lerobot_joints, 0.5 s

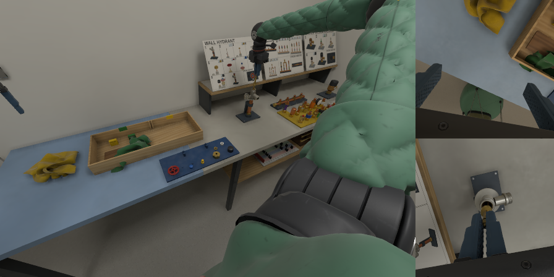R joints -15 116 -6 78 110 -75 93, 634 -920 1089, -5 -17 -98, -97 25 0, 6. L joints 99 36 -84 88 -84 101 -127, 857 158 1146, 0 0 -100, 0 -100 0, 110. Torso joints 643. Head -42 41. Camera 125 -61 1410, 56 -50 -66, -67 -74 0
{"right_j1.pos": -15.2, "right_j2.pos": 116.2, "right_j3.pos": -6.1, "right_j4.pos": 77.5, "right_j5.pos": 110.0, "right_j6.pos": -75.3, "right_j7.pos": 93.1, "right_grip.pos": 5, "left_j1.pos": 98.5, "left_j2.pos": 36.2, "left_j3.pos": -84.3, "left_j4.pos": 88.4, "left_j5.pos": -83.6, "left_j6.pos": 100.5, "left_j7.pos": -126.9, "left_grip.pos": 100, "t1.pos": 642.8, "pan.pos": -42.0, "tilt.pos": 40.9}

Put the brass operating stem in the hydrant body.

{"right_j1.pos": -17.8, "right_j2.pos": 114.2, "right_j3.pos": -5.7, "right_j4.pos": 78.5, "right_j5.pos": 108.3, "right_j6.pos": -72.2, "right_j7.pos": 94.5, "right_grip.pos": 0, "left_j1.pos": 98.5, "left_j2.pos": 36.2, "left_j3.pos": -84.3, "left_j4.pos": 88.4, "left_j5.pos": -83.6, "left_j6.pos": 100.5, "left_j7.pos": -126.9, "left_grip.pos": 100, "t1.pos": 642.9, "pan.pos": -42.0, "tilt.pos": 40.9}
